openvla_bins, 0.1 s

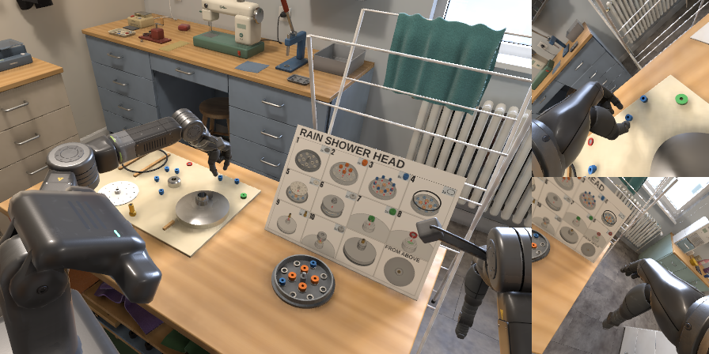R 313 191 597, -3 81 58, 55 -47 69, 96, tips 15 -12 123, 21 106 124, 4 106 125, -13 107 122, -28 104 102. L -143 -23 1220, -3 81 59, -60 45 -66, 15, tips 15 -26 124, 15 -69 126, 7 -44 74, -10 -40 66, -21 -39 60. Base. Camera 748, 3 -81 -58

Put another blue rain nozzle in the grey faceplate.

128 128 128 128 128 128 255 128 128 128 128 128 128 128 128 128 128 128 128 128 128 128 128 128 128 128 128 128 40 128 128 128 128 128 128 128 128 128 128 128 128 128 128 128 128 128 128
